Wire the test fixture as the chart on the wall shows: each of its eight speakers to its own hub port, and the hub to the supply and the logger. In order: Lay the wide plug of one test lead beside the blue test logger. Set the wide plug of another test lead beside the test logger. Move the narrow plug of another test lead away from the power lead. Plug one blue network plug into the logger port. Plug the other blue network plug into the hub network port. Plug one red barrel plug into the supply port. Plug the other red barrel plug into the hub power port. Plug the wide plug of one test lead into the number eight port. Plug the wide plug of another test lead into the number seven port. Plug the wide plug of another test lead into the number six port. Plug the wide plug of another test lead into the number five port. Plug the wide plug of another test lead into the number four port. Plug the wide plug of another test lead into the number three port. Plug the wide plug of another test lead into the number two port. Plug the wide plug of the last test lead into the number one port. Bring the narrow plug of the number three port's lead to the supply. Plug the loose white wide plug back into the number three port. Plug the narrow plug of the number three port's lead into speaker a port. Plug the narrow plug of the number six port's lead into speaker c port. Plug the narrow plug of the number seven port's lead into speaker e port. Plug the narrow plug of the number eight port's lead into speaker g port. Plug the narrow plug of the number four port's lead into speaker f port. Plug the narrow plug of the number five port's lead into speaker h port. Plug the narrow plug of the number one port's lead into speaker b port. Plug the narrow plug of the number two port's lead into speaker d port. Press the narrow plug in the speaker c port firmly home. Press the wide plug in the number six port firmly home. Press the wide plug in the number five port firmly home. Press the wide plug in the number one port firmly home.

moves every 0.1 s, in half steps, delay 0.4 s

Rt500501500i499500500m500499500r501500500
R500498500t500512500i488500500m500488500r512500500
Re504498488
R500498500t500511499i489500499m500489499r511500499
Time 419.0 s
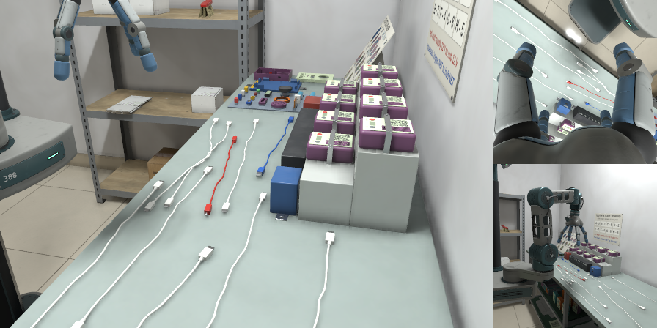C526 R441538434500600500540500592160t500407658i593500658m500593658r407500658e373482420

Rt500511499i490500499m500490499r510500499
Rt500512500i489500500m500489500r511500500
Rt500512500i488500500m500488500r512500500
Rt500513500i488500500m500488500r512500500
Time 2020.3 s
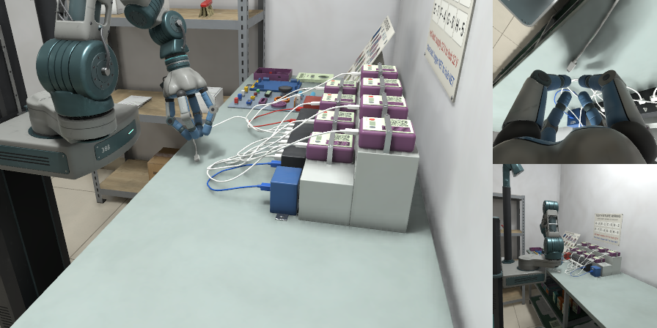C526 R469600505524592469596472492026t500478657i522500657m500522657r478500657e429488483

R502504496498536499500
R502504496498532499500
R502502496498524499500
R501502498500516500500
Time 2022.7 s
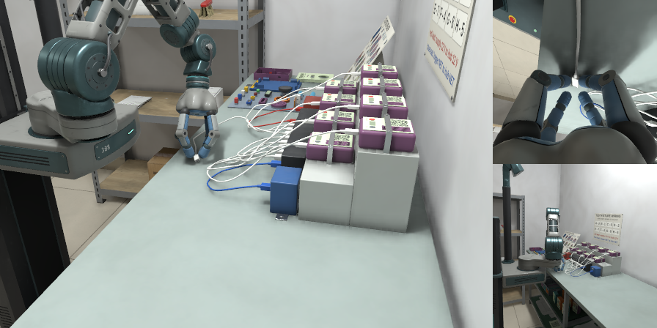C526 R469613503498590456584478450026t500478657i522500657m500522657r478500657e443499496

Rt500505500i495500500m500495500r505500500
Rt500505500i495500500m500495500r505500500
Rt500505500i495500500m500495500r505500500
Rt500503500i495500500m500495500r505500500
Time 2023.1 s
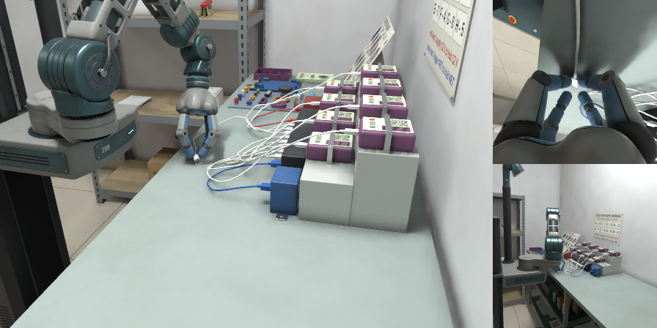C526 R469613503498590456584478450019t500481658i519500658m500519657r481500657e443499496

Rt500500499i494500499m500495500r505500500
Ri493500499m500495500r505500500
Ri493500499m500494500r505500500
Ri493500499m500494499r506500499
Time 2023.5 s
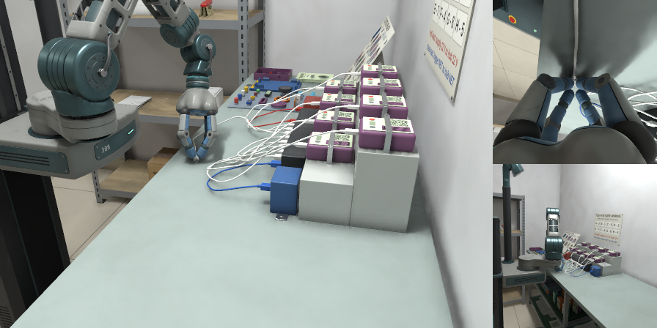C526 R469613503498590456584478450010t500485658i515500658m500514658r487500657e443499496

Rt500504498i495500497m500494497r505500497
Rt500508497i490500494m500490494r509500494
Rt500510495i487500491m500486491r513500491
hold
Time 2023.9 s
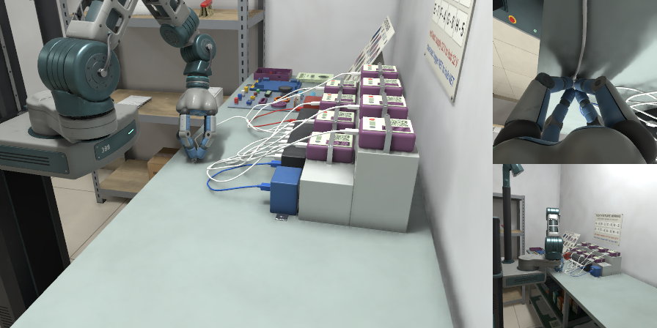C526 R469613503498590456584478450009t500483658i511500659m500511659r489500659e443499496

Rr512500493
hold
hold
R500498500
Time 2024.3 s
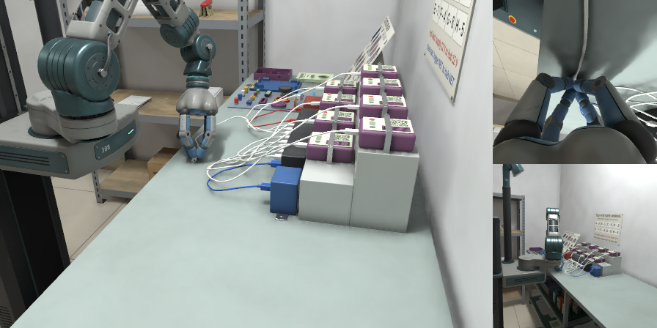C526 R469613503498590456584478450007t500484658i510500657m500510658r491500657e443499496

R500492500
R500482500
R500474500
R504464505502494501500
R509458509503488499500
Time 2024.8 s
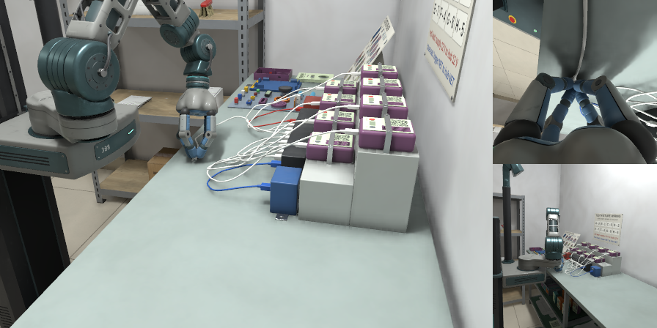C526 R469613503498590456584478450007t500484658i510500657m500510658r491500657e442499495

R513458518504480497500
R518464523505472496500
R521468529506468496500
R523470530509464496500
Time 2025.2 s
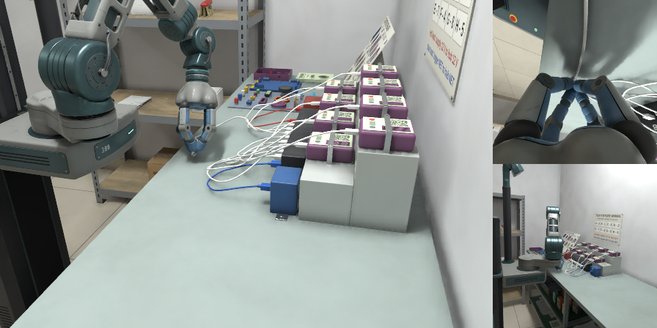C526 R469606503499590457585479452007t500484658i510500657m500510658r491500657e440495492

R525470531509464496500
R526470529508464497500
R528470528508464497500
R533472528510462498500
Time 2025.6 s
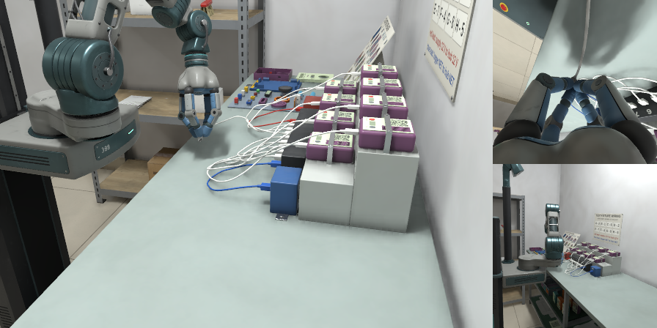C526 R473599508508592461592478467007t500484658i510500657m500510658r491500657e438492490

R542474524508462502500
R554476521507464504500
R562478518506464505500
R568478517506464505500
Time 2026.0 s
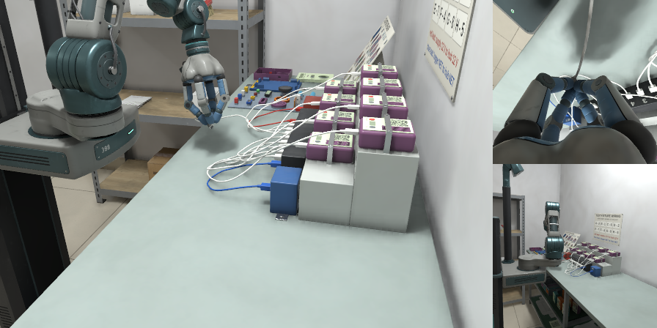C526 R480592515520594473597477494007t500484658i510500657m500510658r491500657e435488485

R571480516505464507500
R571482514505464507500
R574486509505470507500
R575494502504476509500
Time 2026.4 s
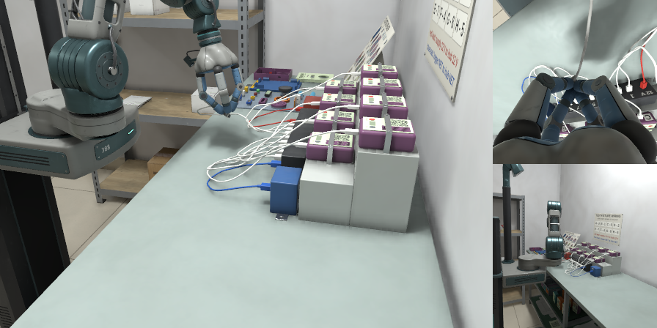C526 R492587520523596484596481520007t500484658i510500657m500510658r491500657e439488484

R578502497503482508500
R578510493504488506500
R573516488504494505500
R567522487503496504500
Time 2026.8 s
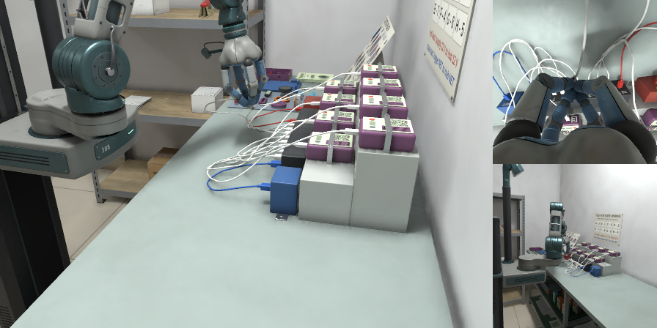C526 R507584522520598492590485541007t500484658i510500657m500510658r491500657e447490485

R556528488501498503500
R542532492
R528528494
R515524497
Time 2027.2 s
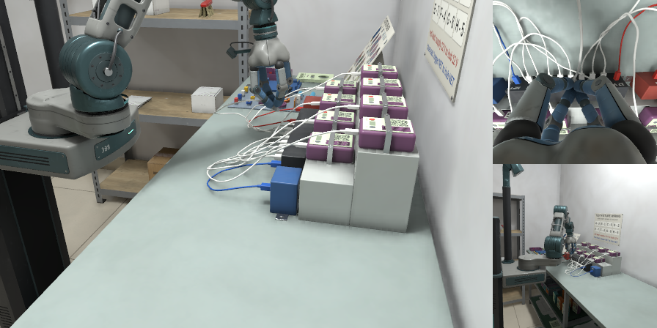C526 R523586521514599496587489548007t500484658i510500657m500510658r491500657e459496488

R507518499
R503512499
R500510500
R500510500
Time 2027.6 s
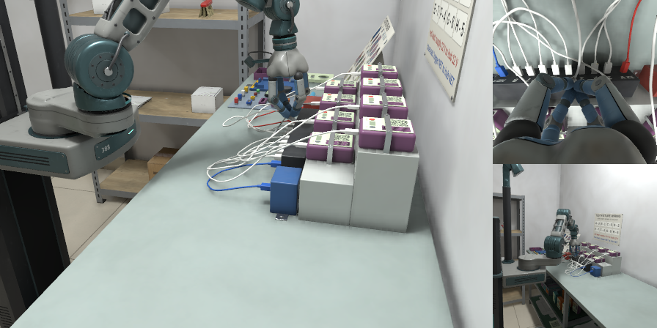C526 R531593519513599496587490549007t500484658i510500657m500510658r491500657e465500490

R501510498
hold
hold
Rt500497500i502500500
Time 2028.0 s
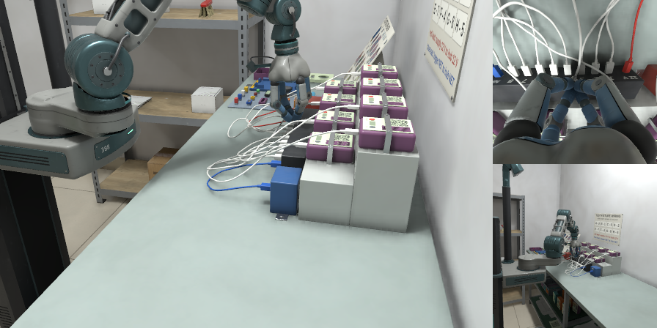C526 R532594519514599496587490549007t500484657i510500657m500510658r491500657e466500490

hold
Rt500497499i502500500
Rt500497499i502500500
Rt500497499i502500500
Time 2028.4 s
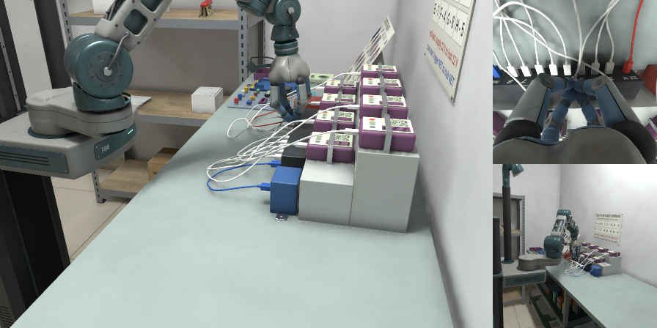C526 R532594519514599496587490549007t500484657i510500657m500510658r491500657e466500490

Rt500497499i502500500
Rt500495501i502500500
Rt500494501i502500500
Rt500494502i502500500
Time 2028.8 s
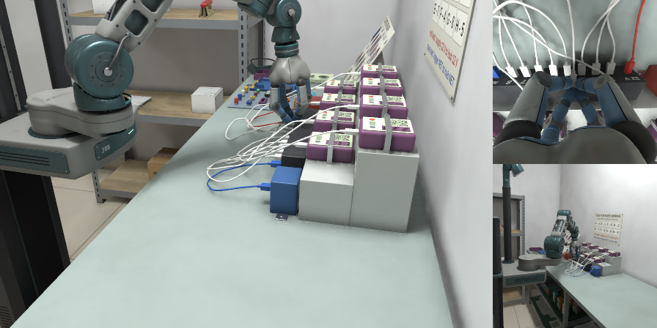C526 R532595519514599496587490549010t500481656i514500658m500510657r491500657e466501490

Ri502500500
Ri502500500
Ri502500500
Ri502500500
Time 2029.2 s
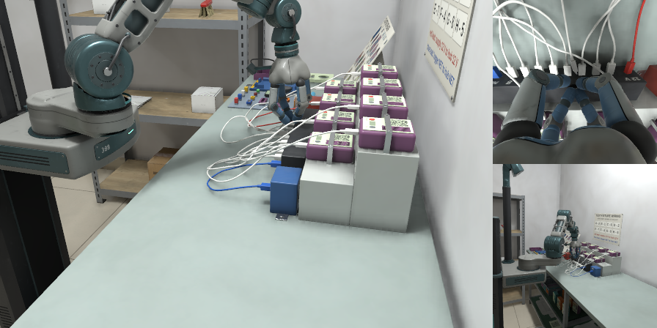C526 R532596519514599496587490549016t500475657i517500658m500510657r491500657e466501490

Ri502500500
Ri502500500
Ri502500500
Ri502500500
Ri502500500
Ri502500500
Ri502500500
Ri502500500
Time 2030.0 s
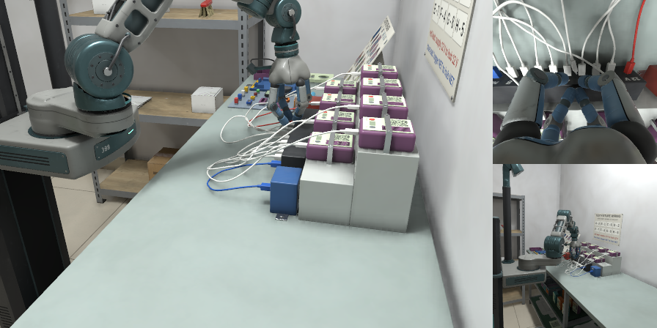C526 R532596519514599496587490549019t500472658i523500658m500510657r491500657e466501490

Ri502500500
Ri502500500
Ri502500500
Ri502500500
R497498501t500502499i501500499m500505498r494500499
R493496501t500502500m500517500r482500501
R487492503r483500501
R477488502499498497500e476492490
R467488503497496492500
R460494504496494482500i500500501m500501500r499500500
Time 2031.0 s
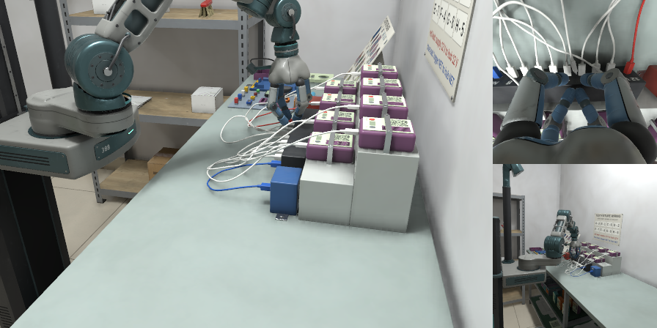C526 R532595519514599496587490549021t500473657i527500657m500513657r488500656e466500490

R458502508493492474500
R456508507493492470500
R455510504493490465500
R458512503493490465500
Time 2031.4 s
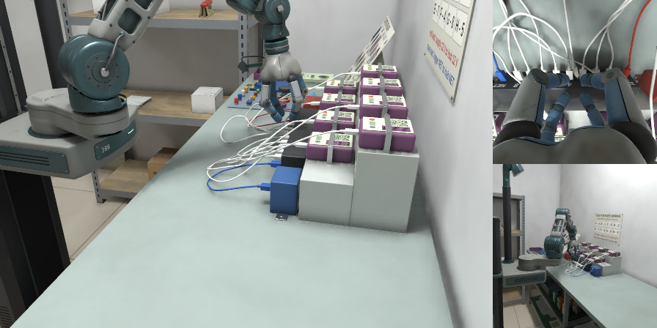C526 R525593520521598495584485552034t500474658i527500657m500527657r473500658e458497488

R461512505493490470500
R471510503494492477500
R481506502497496485500
R491502500499498493500
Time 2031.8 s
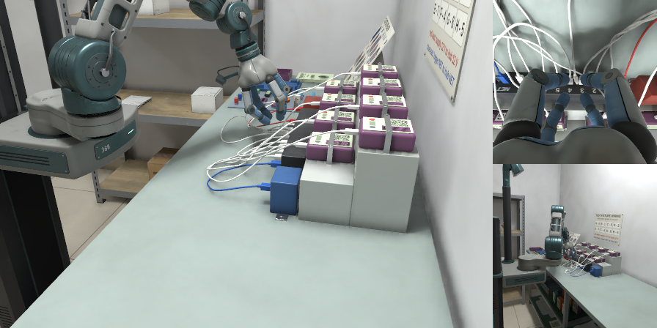C526 R518595521541591493576470557034t500474658i527500658m500527657r473500658e449494488

hold
hold
R499500502500500500500
Rm500510500r491500500
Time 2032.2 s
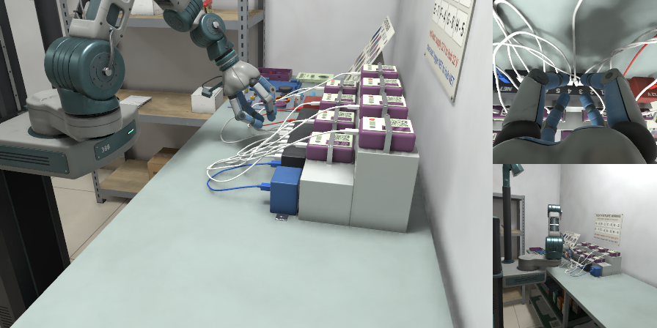C526 R513596522555583492568461562034t500474658i527500658m500527657r473500658e442493491

Rm500514502r486500502
Rm500515502r486500502
Rm500515502r485500502
Rm500514501r486500501
Rm500514500r487500500
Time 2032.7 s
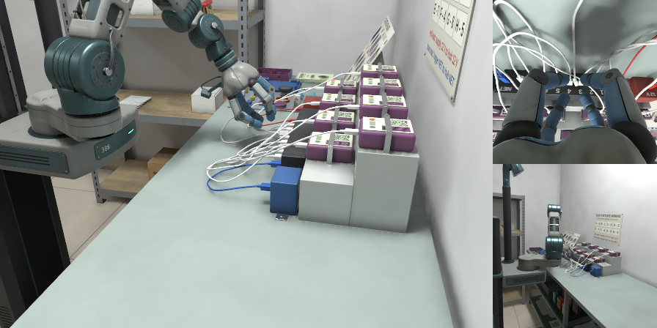C526 R512596522555583492568460562039t500474658i527500658m500531658r469500658e442493491

Rm500513499r488500499
Rm500512498r488500498
Rm500511498r488500498
hold
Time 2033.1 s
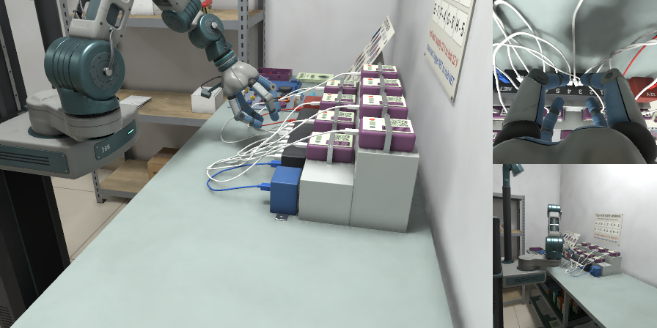C526 R512596522555583492568460562057t500474658i527500658m500549660r451500660e442493491

hold
hold
R501506498
R501514498499500497500
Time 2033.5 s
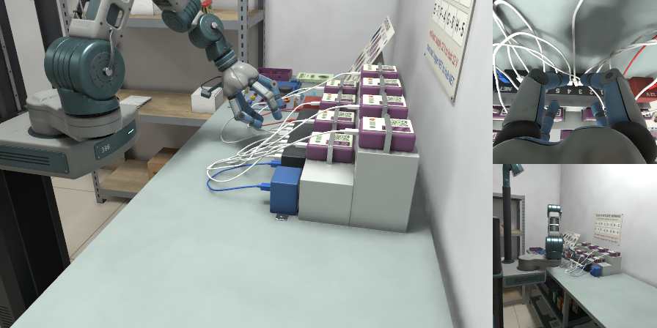C526 R512596522555583492568460562069t500474658i527500658m500562658r439500658e442493491

R501524498
R502530501500500496500
R503532499500500496500
R501530498499500497500
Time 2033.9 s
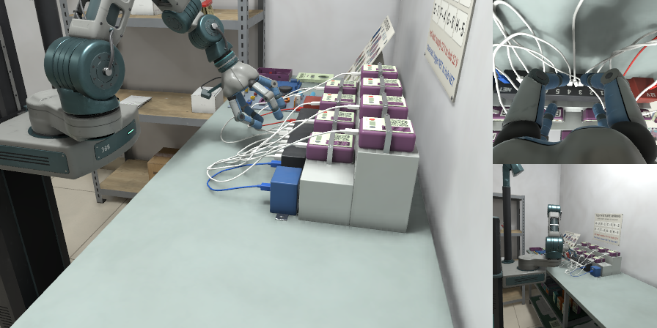C526 R513598521556582492567460562073t500474658i527500658m500566658r434500658e442494491

R500524500
R500520500
R500514500
R500508500
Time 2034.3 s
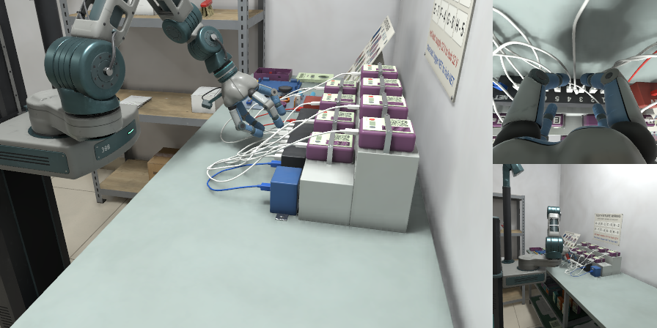C526 R513604521558581492566459562073t500474658i527500658m500566658r434500658e444497496

hold
hold
hold
Rt500507502i495500501
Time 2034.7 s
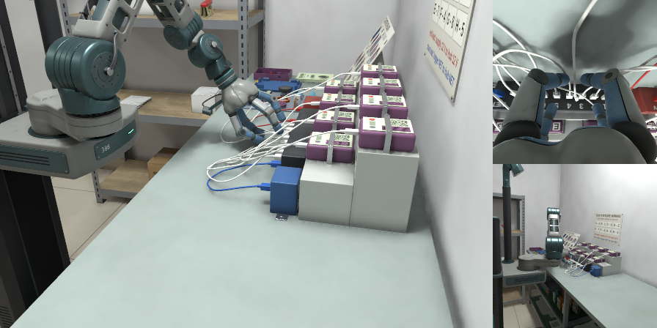C526 R513607522558581492566459562073t500474658i527500658m500566658r434500658e445499497

hold
Rt500507501i495500501
Rt500511498i495500501
Rt500512497i495500500
Ri494500500
Ri493500499
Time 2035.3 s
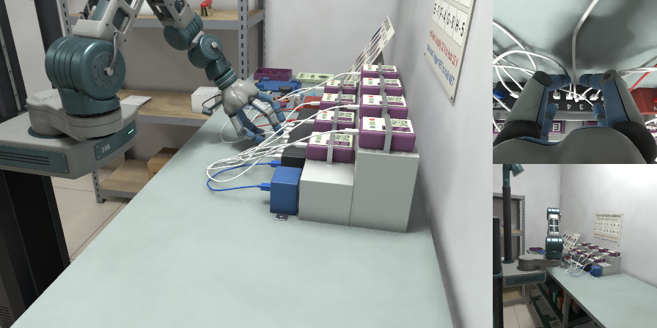C526 R513607522558581492566459562067t500480660i523500659m500566658r434500658e445499497

Ri492500498
Ri492500497
hold
hold
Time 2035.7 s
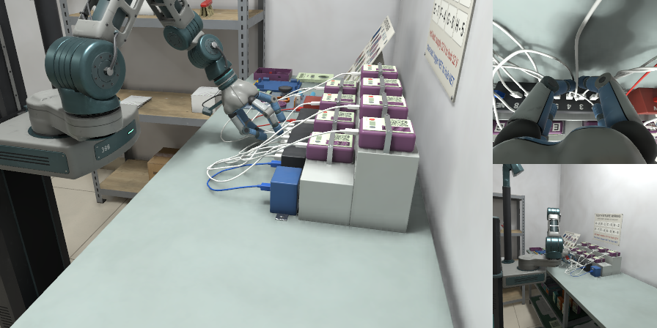C526 R513607521558581492566459562055t500492657i517500659m500566658r434500658e445499497

hold
R500498500
R500492500
R500484500501500503500
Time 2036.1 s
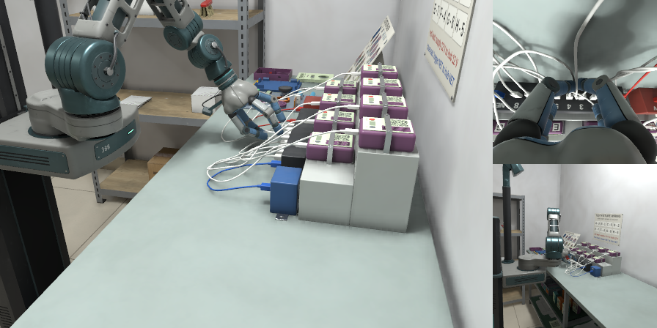C526 R513607521558581492566459562055t500492657i513500659m500566658r434500658e445499497

R498478499
R498474499500502504500
R494472499500504504500
R491468500502506505500
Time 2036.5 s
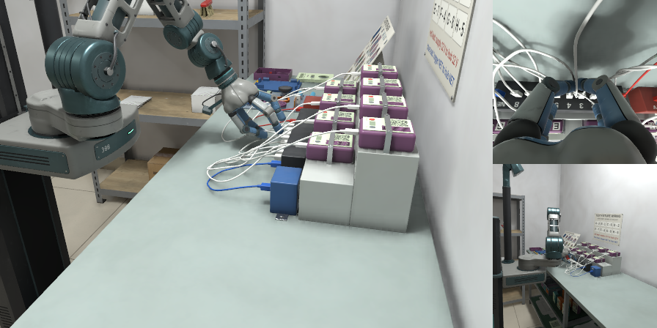C526 R513606522557581492567459562055t500492657i513500659m500566658r434500658e445498496

R487468498502510505500
R481470497500516504500
R472476497500520504500
R463484497500526504500
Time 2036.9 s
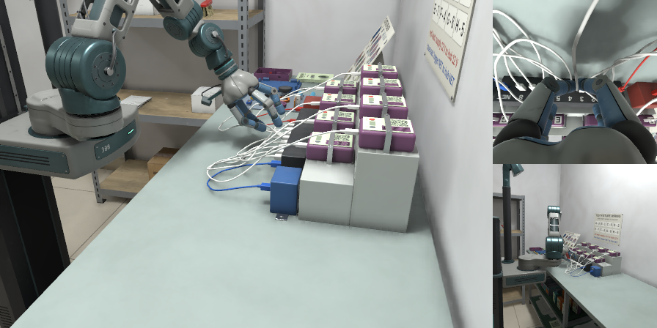C526 R512600521555583491570461560055t500492657i513500659m500566658r434500658e443494493

R457490492501532503500
R454494492501536503500
R454496492501538503500
R454500492501538503500
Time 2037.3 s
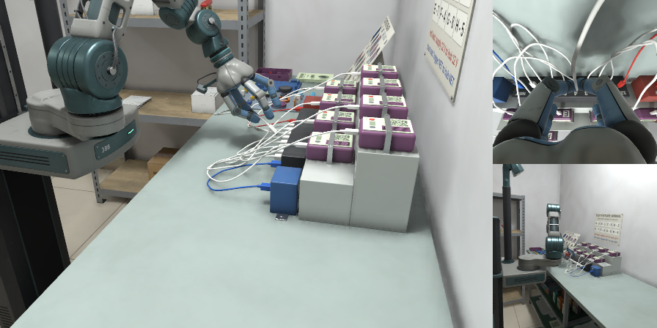C526 R507595521551585486577463551055t500492657i513500659m500566658r434500658e441492491

R454506492500538504500
R455512495501536503500e494514517
R457518496501536503500
R455522495501536503500
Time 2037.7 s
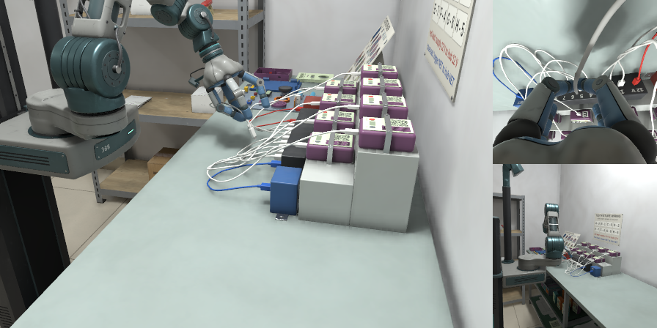C526 R496594518543586473590464526055t500492657i513500659m500566658r434500658e438492494

R457524496503536504500
R459522497503536504500
R462520496501532503500
R472516497502524501500
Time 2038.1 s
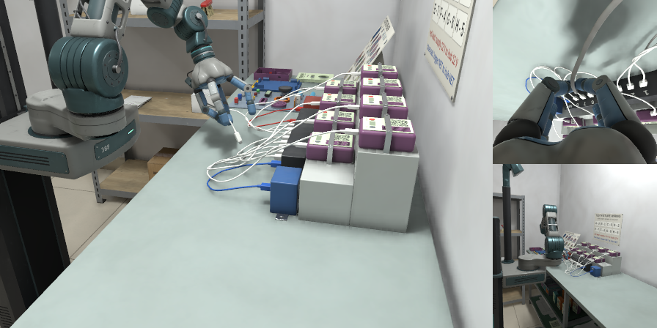C526 R487596517534587464594465503055t500492657i513500659m500566658r434500658e437494497

R483510498502514501500
R492504498502508501500
hold
hold
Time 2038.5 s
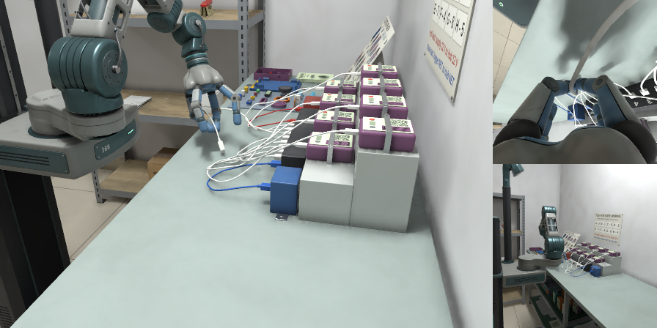C526 R478601516523588458592466480055t500492657i513500659m500566658r434500658e437496500

hold
hold
hold
R500504500502502501500
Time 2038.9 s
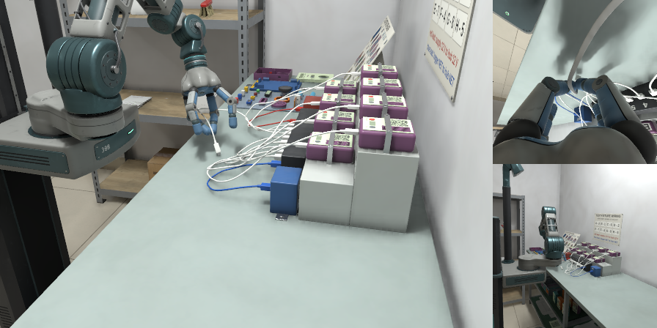C526 R477602516521588458591467475055t500492657i513500659m500566658r434500658e437497500

R497508501504504502500
R496516500507510504500
R495522502511514505500
R496524500511514505500
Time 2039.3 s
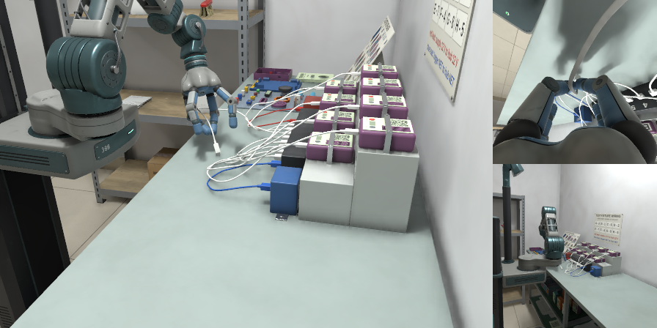C526 R477602516520588458591467474055t500492657i513500659m500566658r434500658e437497500

R495524502512512504500
R495522502512512504500
R493518501510510503500
R496514500508506502500
